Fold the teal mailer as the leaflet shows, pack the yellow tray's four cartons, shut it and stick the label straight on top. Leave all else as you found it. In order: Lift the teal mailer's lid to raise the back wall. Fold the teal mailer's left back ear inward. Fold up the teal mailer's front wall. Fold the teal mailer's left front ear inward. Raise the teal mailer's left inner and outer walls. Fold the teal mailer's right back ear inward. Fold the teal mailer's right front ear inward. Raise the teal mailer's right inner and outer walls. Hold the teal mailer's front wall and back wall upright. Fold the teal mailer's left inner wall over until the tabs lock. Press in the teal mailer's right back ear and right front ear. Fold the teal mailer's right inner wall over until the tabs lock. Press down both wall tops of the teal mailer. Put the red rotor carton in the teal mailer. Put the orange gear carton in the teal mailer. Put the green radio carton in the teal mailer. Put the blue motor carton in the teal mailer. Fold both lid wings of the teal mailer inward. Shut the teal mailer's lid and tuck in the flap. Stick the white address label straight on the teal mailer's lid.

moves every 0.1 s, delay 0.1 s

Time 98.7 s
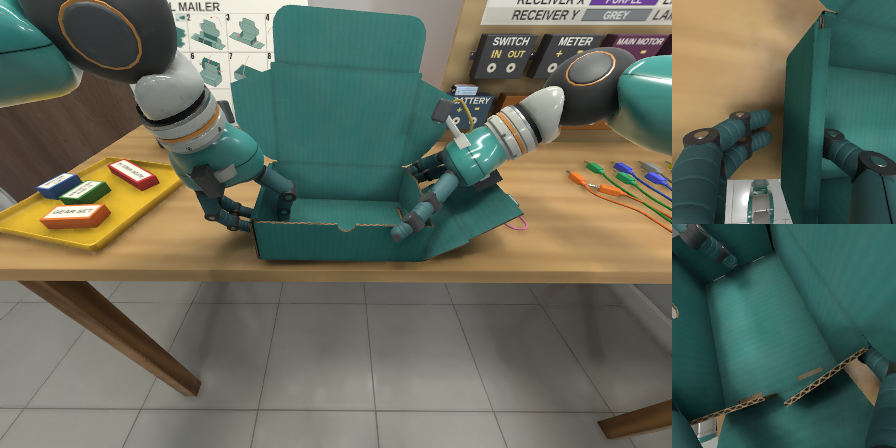C542 R521554325427568506526520594126t500398626i512558644m488598631e600511257 L472553318515594531598483503033t500531646i512480646m488480647e397502264 E500542

hold
Lt500498499
hold
hold
hold
hold
hold
hold
hold
Lt500498500
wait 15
Lt500497499
hold
hold
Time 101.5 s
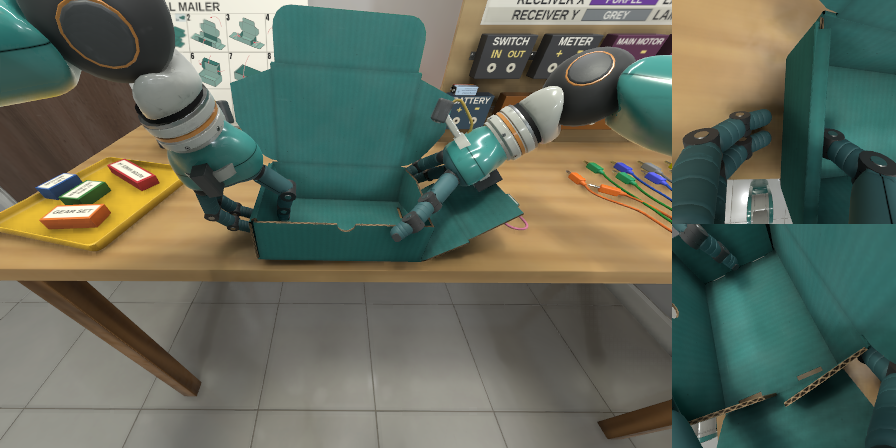C542 R520554325427568506526520594126t500398626i512558644m488598631e600511257 L472553318515594531598483503033t500530645i512480646m488480647e397502264 E500542

hold
Lt500498500
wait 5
Lt500499500
hold
hold
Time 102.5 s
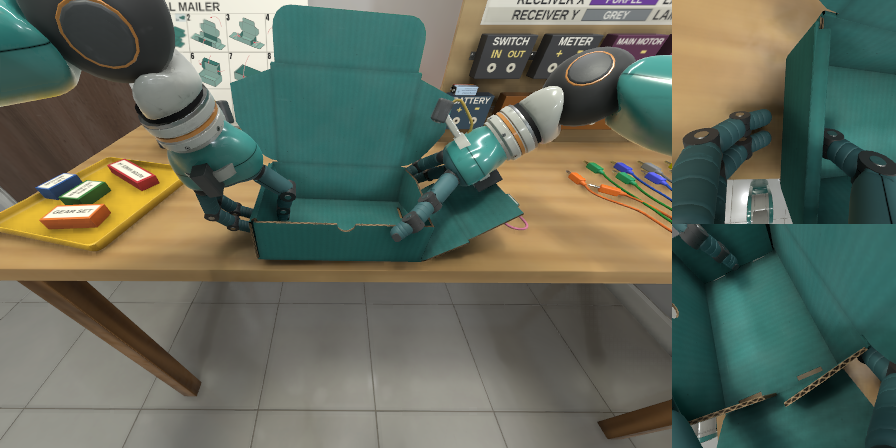C542 R520554325427568506526520594126t500398626i512558644m488598631e600511257 L472553318515594531598483503033t500530646i512480646m488480647e397502264 E500542

hold
Lt500498499
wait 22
Lt500497500
hold
hold
hold
Lt500498499
hold
hold
hold
hold
hold
hold
hold
hold
hold
hold
hold
hold
hold
hold
hold
hold
Lt500498500
hold
hold
hold
hold
hold
hold
hold
hold
hold
hold
hold
hold
Lt500499499
hold
hold
